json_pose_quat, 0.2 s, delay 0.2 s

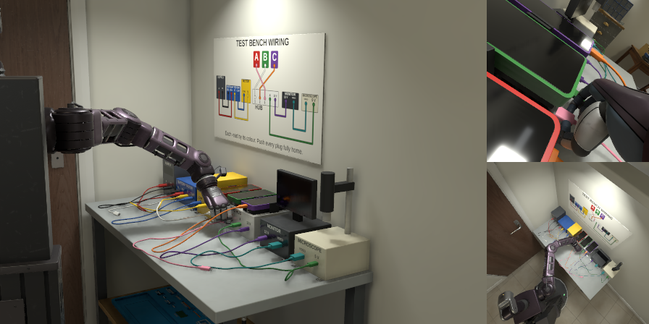R 322 -573 27, 4 -15 -99, -97 -25 0, 3, tips 14 28 90, 15 50 91, 6 38 53, -8 37 47, -19 35 42. Base. Camera -1242 -220 523, 95 -25 -19, -25 -97 0
{"arm": {"position": [0.322, -0.573, 0.027], "rotation": [0.050, 0.789, -0.609, 0.062], "gripper": 0.003, "thumb": [0.014, 0.028, 0.090], "index": [0.015, 0.050, 0.091], "middle": [0.006, 0.038, 0.053], "ring": [-0.008, 0.037, 0.047], "little": [-0.019, 0.035, 0.042]}, "base": [0.000, 0.000, 0.000]}

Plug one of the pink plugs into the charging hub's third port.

{"arm": {"position": [0.324, -0.577, 0.027], "rotation": [0.051, 0.774, -0.629, 0.060], "gripper": 0.000, "thumb": [0.018, 0.050, 0.075], "index": [0.020, 0.028, 0.074], "middle": [0.006, 0.038, 0.052], "little": [-0.018, 0.035, 0.043]}}
